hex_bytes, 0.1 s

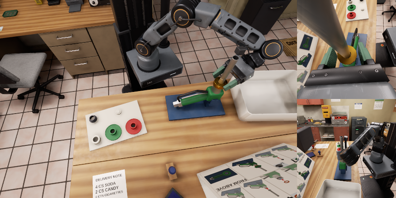R 268 530 371, -80 48 -36, -41 0 91, 60. Base. Camera 741, -4 87 49, 100 5 0

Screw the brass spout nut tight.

8027FE7FC8D38057705CA800800800
